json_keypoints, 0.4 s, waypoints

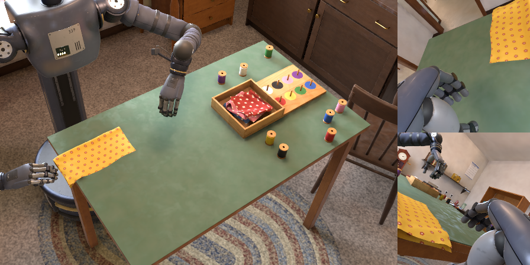R 484 -285 41, 21 71 -67, 31 60 74, 68, tips 15 5 124, 21 88 125, 4 88 125, -12 89 121, -28 91 109. L 501 196 127, -1 1 -100, -54 84 1, 41, tips 15 -19 124, 21 -75 125, 4 -75 125, -13 -75 122, -27 -77 110. Base. Camera 1472 -431 1310, -51 41 -75, 59 81 4
{"right": {"points": [458.4, -370.1, 121.3, 469.9, -311.3, 8.2, 497.3, -258.1, 73.3], "thumb": [15.1, 4.8, 123.9], "index": [20.9, 88.3, 125.0], "middle": [4.1, 88.3, 125.0], "ring": [-12.2, 88.6, 121.3], "little": [-27.8, 90.9, 108.6]}, "left": {"points": [502.7, 194.9, 247.4, 485.1, 221.1, 127.7, 517.7, 169.9, 127.1], "thumb": [14.9, -19.0, 124.4], "index": [21.1, -74.8, 125.2], "middle": [3.7, -74.6, 124.8], "ring": [-12.7, -75.4, 122.0], "little": [-27.1, -77.5, 109.5]}, "base": [0.0, 0.0, 0.000]}

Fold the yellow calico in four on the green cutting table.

{"right": {"points": [439.3, -359.1, 26.4, 449.9, -262.0, -56.1, 452.7, -232.0, 26.9], "thumb": [15.2, 4.9, 123.9], "index": [20.9, 88.5, 125.0], "middle": [4.1, 87.9, 125.0], "ring": [-12.2, 88.3, 121.3], "little": [-27.5, 90.4, 109.3]}, "left": {"points": [504.7, 221.0, 253.6, 490.4, 247.3, 133.5, 518.3, 193.8, 133.6], "thumb": [15.0, -18.4, 124.4], "index": [21.1, -74.3, 125.1], "middle": [3.7, -74.7, 124.8], "ring": [-12.7, -75.5, 121.9], "little": [-27.0, -77.7, 109.5]}, "base": [0.1, 0.0, 0.000]}
